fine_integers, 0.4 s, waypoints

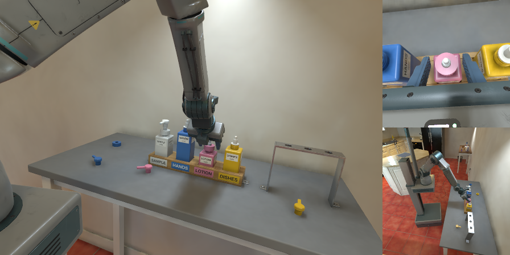R 580 -357 113, 68 -18 -71, -27 -96 0, 54. Base. Camera -173 -338 367, 96 7 -26, 9 -99 8
57960,-35656,11253,27899,-3804,11545,5400,0,0,0

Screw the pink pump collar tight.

58121,-35503,10953,29129,-2251,10248,5400,1,-1,1
